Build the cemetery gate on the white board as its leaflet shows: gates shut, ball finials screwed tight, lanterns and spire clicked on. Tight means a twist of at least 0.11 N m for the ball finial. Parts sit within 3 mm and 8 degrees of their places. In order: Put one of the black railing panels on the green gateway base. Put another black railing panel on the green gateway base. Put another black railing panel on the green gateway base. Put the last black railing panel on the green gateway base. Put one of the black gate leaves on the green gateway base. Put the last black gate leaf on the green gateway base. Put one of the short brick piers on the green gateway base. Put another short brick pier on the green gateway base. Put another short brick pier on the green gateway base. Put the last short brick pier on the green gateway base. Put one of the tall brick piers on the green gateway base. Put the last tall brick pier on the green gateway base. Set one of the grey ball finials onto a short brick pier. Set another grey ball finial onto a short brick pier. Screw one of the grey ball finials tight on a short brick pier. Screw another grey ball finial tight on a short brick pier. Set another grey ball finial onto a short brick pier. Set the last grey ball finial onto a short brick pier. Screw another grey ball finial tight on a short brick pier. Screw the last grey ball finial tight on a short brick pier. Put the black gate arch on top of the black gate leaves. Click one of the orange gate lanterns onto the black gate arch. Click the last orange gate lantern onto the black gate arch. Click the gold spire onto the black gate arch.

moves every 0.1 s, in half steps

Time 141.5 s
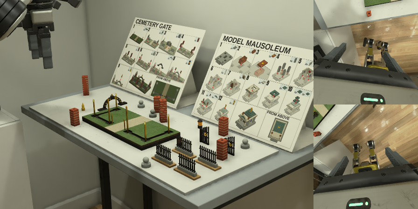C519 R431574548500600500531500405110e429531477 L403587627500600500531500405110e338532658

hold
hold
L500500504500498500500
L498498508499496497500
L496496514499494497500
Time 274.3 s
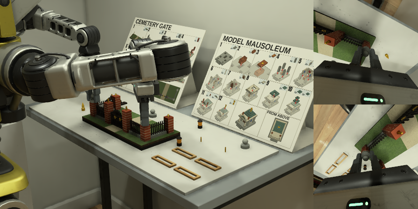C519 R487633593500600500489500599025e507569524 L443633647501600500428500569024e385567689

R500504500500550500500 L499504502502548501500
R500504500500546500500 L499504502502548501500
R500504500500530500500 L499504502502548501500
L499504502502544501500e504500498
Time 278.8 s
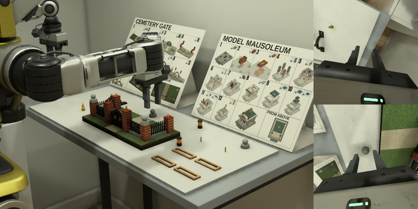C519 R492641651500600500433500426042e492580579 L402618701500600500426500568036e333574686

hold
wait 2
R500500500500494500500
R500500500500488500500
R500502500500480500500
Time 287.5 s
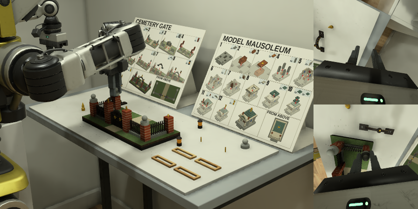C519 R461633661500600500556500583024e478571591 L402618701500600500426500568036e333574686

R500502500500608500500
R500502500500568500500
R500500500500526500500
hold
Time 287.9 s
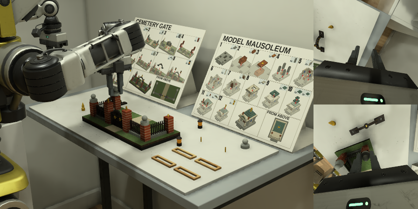C519 R461633661500600500585500553024e478570591 L402618701500600500426500568036e333574686

hold
R501500498500498500512
hold
hold
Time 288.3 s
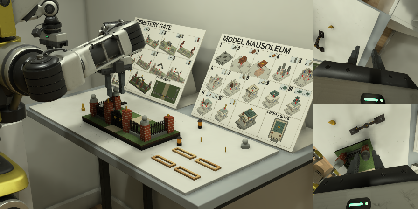C519 R461633661500600500585500553036e478570591 L402618701500600500426500568036e333574686

hold
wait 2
R500488500500500500506 L505500496500492500506
R500474500 L513500492500482500500
R503460499 L522500486500468500500
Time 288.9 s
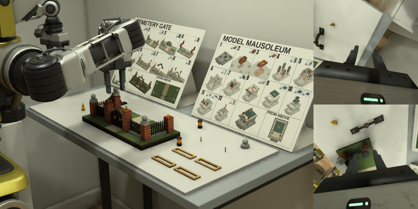C519 R461630661500600500585500553042e478568591 L404618701500600500422500563042e334573687

R508454496500496500500 L528500480500452500500
R524460483500486500500 L533500477500440500500e526484508
R538470470500474500500 L537500474500432500500
R554480457500460500500 L537500474500428500500
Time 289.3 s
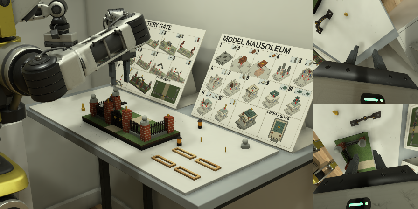C519 R465622657500600500579500562042e482564587 L411618696500600500403500525042e339571689

R563488451500452500500 L533502477500426500500
R564494449499446502500 L532500478500426500500
R563496451499444502500 L532500478500426500500
R559500453500442500500 L531500480500424500500e528486505
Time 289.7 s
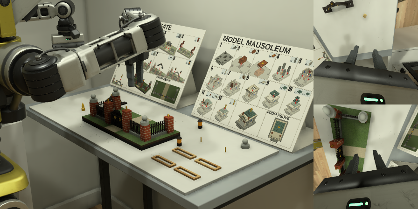C519 R479620647500600500549500587042e492563576 L418618691500600500404500471042e346569690

R559500453500440500500 L528500480500424500500e529484503
R558500455500440500500 L528500480500424500500e525484503
R557502456500440500500 L528500480500424500500
R554502457500438500500 L528500480500426500500
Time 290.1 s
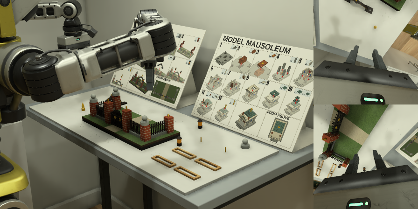C519 R493620636499600500501500600042e499565565 L425618686500600500440500420042e352566691

R554500457500438500500 L528500480500426500500
R554500457501438498500 L528500480501424498500
R553500459501436498500 L527500482501424498500
R553502459498436499500 L527500482500424500500e530486499
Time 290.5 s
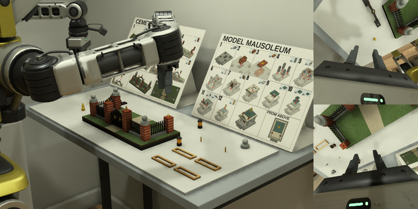C519 R503620628500600501461499592042e503567555 L430618682500600500485500401042e358565692

R554502460498438499500 L527500482500424500500e531484497
R554502460500438500500 L527500482500426500500e528486498
R553502459500436500500 L527500482500426500500e528488498
R553504459500436500500 L528498480500424500500e531490497
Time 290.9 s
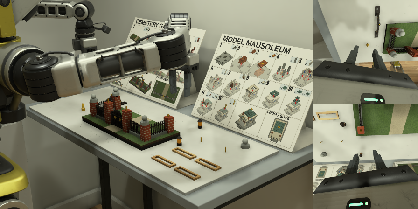C519 R515620619500600500423499564042e506568547 L436618679500600500540501408042e365561691

R553504459500436500500 L528500480498424499500e528486495
R554504457500438500500 L528500480498424499500e528488495
R554506457500438500500 L528500480500424500500e531490494
R555508458500438500500 L528502480500426500500e532488493
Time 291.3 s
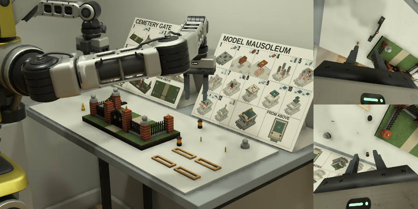C519 R528622608499600500401499517042e507570540 L443618674500600500587500450042e372559690

R556508458500438500500 L528502480501426498500
R555510455501440498500 L529502479500426500500
R556512454501440498500 L532502478500426500500
R558516455500442500500 L532504478500426500500
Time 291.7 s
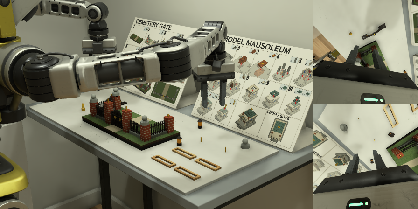C519 R540624599499600500404500473042e508572535 L449618669500600500600500503042e379557688

R558518455500444500500 L533504477500426500500e536486486
R557520456500448500500 L536506476500426500500e539484483
R554524457500454500500 L537510474501428498500
R548532462498460499500 L535516478501436498500
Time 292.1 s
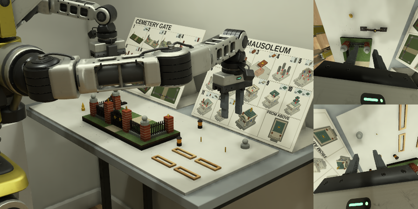C519 R552629589499600500420499440042e508575533 L457620664500600501584500554042e388554684

R543536466499466497500 L531520480500448500500
R535540473501474498500 L520520485500464500500
R529546479500482500500 L511520491498480499500
R518540488500488500500 L505512496
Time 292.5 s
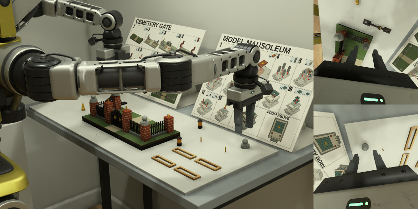C519 R559637584499600500431500428042e508579533 L461624661500600500570500572042e393555682

R509530494
R502516497 L500500500
hold
hold
hold
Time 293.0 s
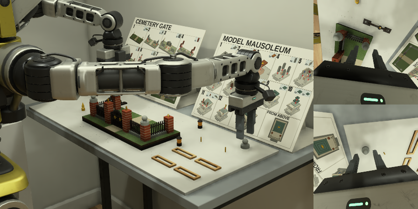C519 R559641583499600500433500426042e508581533 L461625661500600500570500572042e393556683

hold
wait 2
R500500500500494500500 L500506500500500500493
R502502501500488500500 L500516500
R502504501500478500500 L498528499
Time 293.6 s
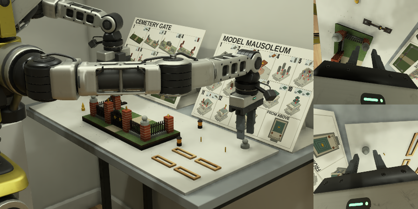C519 R560641583499600500437500422042e508581533 L461627661500600500570500572035e393556683

R500506500500470500500 L500534500
R500508500500470500500 L500530500e506506499
R500514500500476500500 L500522500
R500524500500486500500
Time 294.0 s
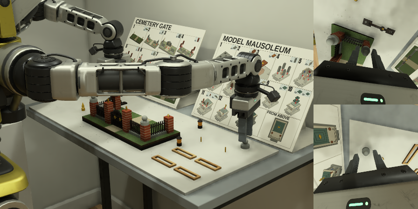C519 R560644583499600500454500411042e508582534 L461632661500600500570500572035e395558683

R500532500
R500530500
R500524500499500497500
L500500500
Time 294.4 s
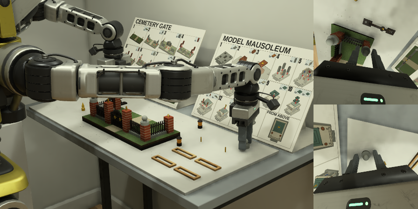C519 R560650583500600500455500411042e508585534 L461632661500600500570500572035e395558683

hold
hold
R500500500
R500500500500500500460
R500500500500500500460
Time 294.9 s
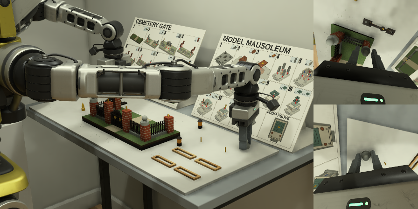C519 R560650583501600500455500411030e508585534 L461633661500600500570500572035e395558683

R500500500500500500470
hold
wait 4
R500488500 L500502500503548499465
R499472502 L500504500502596501500
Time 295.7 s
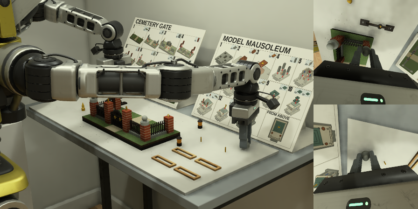C519 R560648583501600500455500411024e508584534 L461633661500600501585500553025e395559683

R492454504500496500500 L500504500500616500500e499512504
R484442506499490502500 L500504500500618500500
R473442511501482503500 L500504500500618500500
R461448517502474501500e500470483 L500504500499618502500
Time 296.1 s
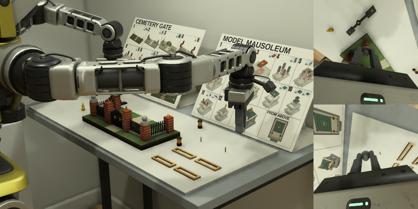C519 R555636585500600500464500407024e508579531 L461633661500600501595500470025e394562684

R452458520500464500500 L500504500499618502500e501512503
R445464523500454500500 L500502500499618502500
R440472527499446502500 L500502500500618500500
R439476529499442502500 L500502500500618500500e501512503
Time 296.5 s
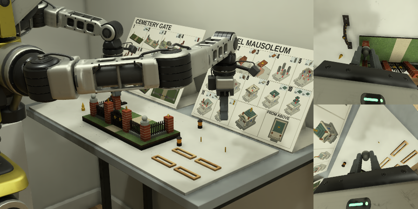C519 R543629591500600500499500400024e508575528 L461633661500600500538500408025e394565685

R437482527500438500500 L500502500502618501500
R439486526502436501500 L500502500502618501500e502508501
R440490527502436501500 L500502500502618501500
R439492529500438500500 L500502500502618501500e503504499
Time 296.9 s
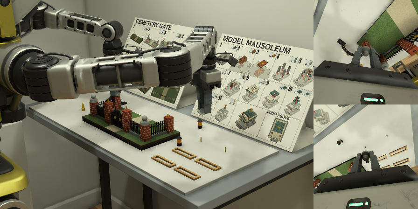C519 R530626596500600501545501411024e508573527 L461633661500600500453500412025e394567686

R437494527500438500500 L500502500502618501500
R436496526499438502500 L500502500500618500500
R435498528499438502500 L500502500500616500500e499508502
R434500530500440500500 L500502500500616500500
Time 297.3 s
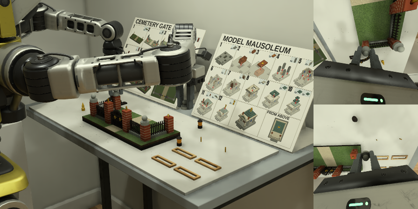C519 R516625602500600500581500441024e508573530 L461633661500600500402500479025e394569686

R437504527502450501500 L500502500500618500500
R445510523502462501500 L500502500500618500500e499506502
R463516516500476500500 L500502500502618501500
R480518508500488500500 L500502500502618501500
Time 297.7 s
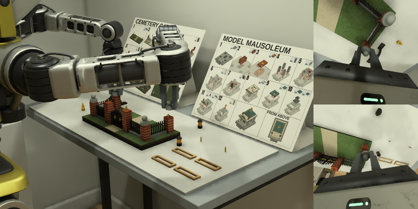C519 R506627607500600501593500463024e508574534 L461633661500600500421500562025e394570686

R492514504 L500502500500618500500e499508502
L500502500499618502500
L500502500502616501500e500502500
L500502500502608501500
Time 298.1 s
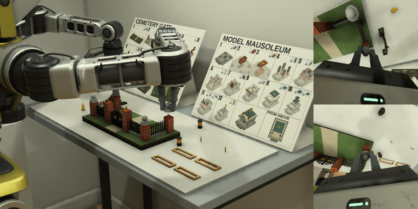C519 R505629607500600501593501464024e508575534 L461633661500600500495500600025e393571686

L500502500500570500500
hold
L500502500500504500500
hold
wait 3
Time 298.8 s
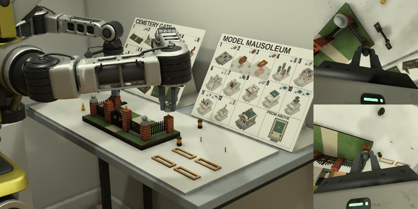C519 R505629607500600501593501464024e508575534 L461633661500600500517500599025e393572687

R500506500498498499500
R498512499
R498514499
R500512500500498500500
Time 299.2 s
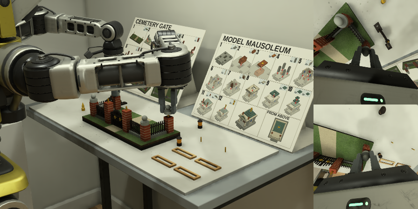C519 R505631607500600500594500465024e508576534 L461633661500600500517500599025e393572687

R500512500
R500512500
hold
hold
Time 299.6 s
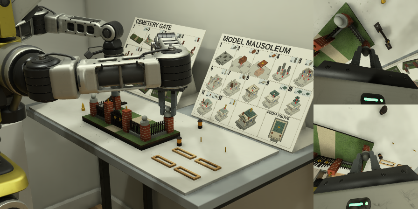C519 R505632607500600500594500465024e508576534 L461633661500600500517500599025e393572686

R500502500500548500500 L500500500500450500510
R500502500500596500500e500494500 L500500500500400500500e501490498
R500502500500614500500 L500500500500380500500
R500502500500616500500 L500500500500380500500
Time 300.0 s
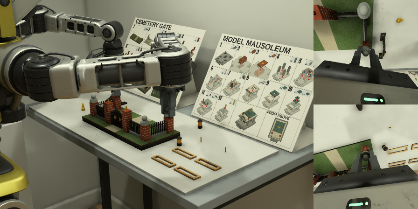C519 R505632607500600500552500415024e508576535 L461633661500600500450500586025e393571686

R500502500500616500500 L500500500500380500500e501492498
R500502500502616501500 L500500500500380500500
R500502500502616501500 L500498500500380500500
R500502500500616500500e500494500 L500500500500380500500e498490499
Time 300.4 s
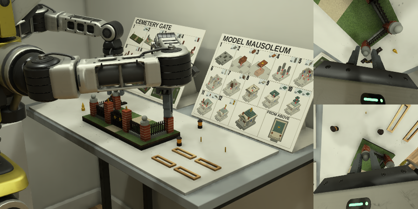C519 R505632607500600500469500405024e508576535 L461633661500600500401500515035e394570686

R500502500500616500500 L500500500500380500500
R500502500502616501500 L502500501500380500500
R500502500502616501500 L502500501500380500500e498490499
R500502500500616500500 L500500500500380500500
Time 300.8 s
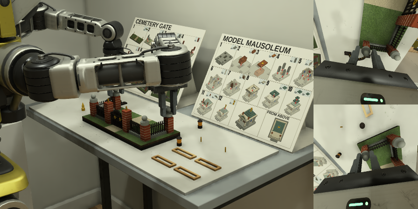C519 R505632607500600500412500452024e508575534 L461633661500600500419500441035e394568686

R500502500500616500500e499492504 L500500500500380500500
R502502501500616500500 L500500500500380500500
R502502501500616500500 L500500500500380500500e502488497
R502502501500616500500 L500500500500382500500
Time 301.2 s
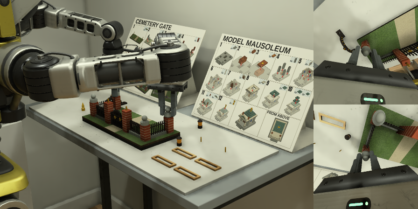C519 R505632607500600500411500545024e508574535 L461633661500600500506500400035e394566685

R502502501500614500500 L502500501500382500500
R502502501500614500500 L500502500500380500500e499488497
R502502501500616500500 L500500500500380500500
R502502501500616500500e499490502 L501498498501380498500
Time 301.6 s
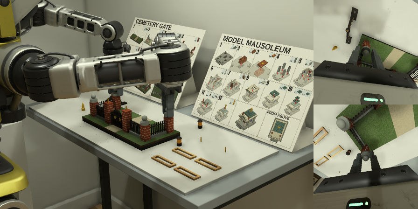C519 R505632607500600500475500597024e508574535 L461633661500600500581500442035e394564685

R502502501500616500500 L502500501500380500500e501486496
R502502501500616500500 L500500500500380500500
R502500501500616500500 L500500500500380500500
R502500501500616500500 L500500500500380500500e501484496
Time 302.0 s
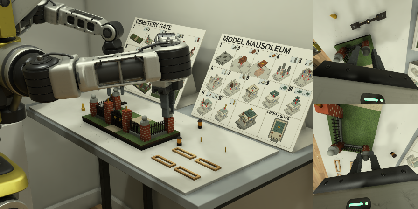C519 R505633607500600500557500582024e508572535 L461633661500600500596500527035e394561684

R502500501500616500500 L502500501501380498500
R500500500500608500500 L502500501501388498500
R500500500500568500500 L500502500500430500500
R500500500500526500500
